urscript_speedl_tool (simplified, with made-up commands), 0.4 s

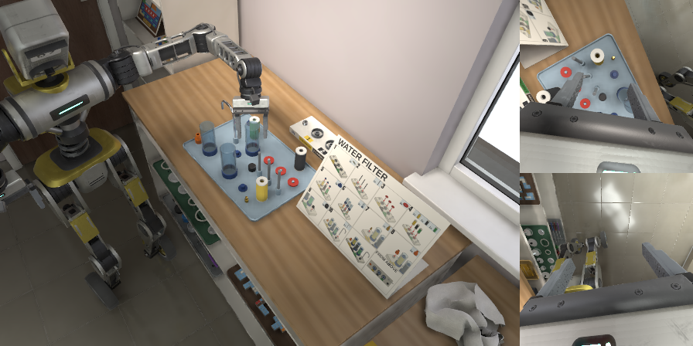R -608 813 582, 0 100 0, -67 0 -74, 110. L -23 863 946, 3 91 -41, -100 6 6, 72. Base. Camera 1111, 0 74 67, 100 0 0

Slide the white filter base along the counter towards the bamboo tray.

right: speedl(in_tool([0.000, 0.000, 0.000, 0.00, 0.00, 0.00]), a=5)
right: rq_move(0)
left: speedl(in_tool([-0.092, -0.083, 0.010, 0.23, 0.07, -0.62]), a=5)
left: rq_move(94)
set_base([0.000, 0.000, 0.000])
